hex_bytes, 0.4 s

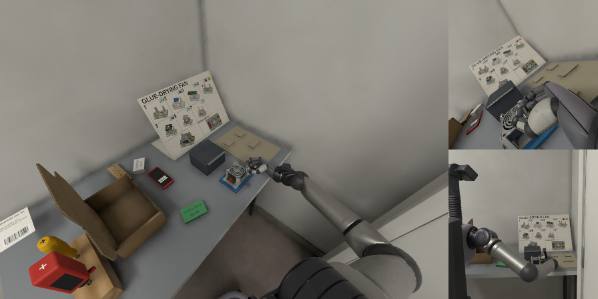R 84 522 439, -99 13 -9, -9 7 99, 0, tips 15 30 90, 16 46 91, 6 37 56, -8 35 50. Base. Head -27 44. Camera 595, 0 70 72, 100 0 0

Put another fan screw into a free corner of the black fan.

7DA82482B800800800FF2800800800800800800800800800800800800800800800800800
